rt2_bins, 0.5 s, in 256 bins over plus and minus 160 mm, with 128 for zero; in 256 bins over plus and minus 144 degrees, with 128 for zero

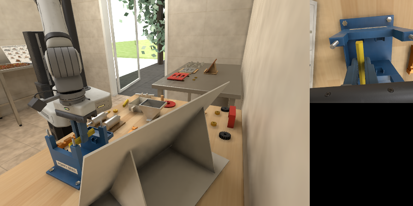R 529 -172 960, -1 0 -100, -97 -25 1, 11. Base. Camera 966 -343 1245, -59 70 -39, 77 64 -2

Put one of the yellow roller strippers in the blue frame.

0 126 130 124 133 129 127 255 128 128 128
